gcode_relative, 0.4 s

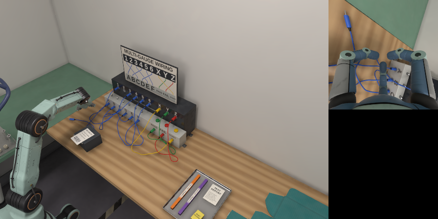R 576 270 114, 35 56 -75, 93 -12 34, 21, tips 0 -19 133, 16 9 132, -16 9 132. Base. Camera -121 -981 1186, 58 49 -65, 63 -78 -3

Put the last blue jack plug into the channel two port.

G91 G1 X-36.1 Y11.4 Z-1.9 A-4.7 B2.5 C26.6 S20.4
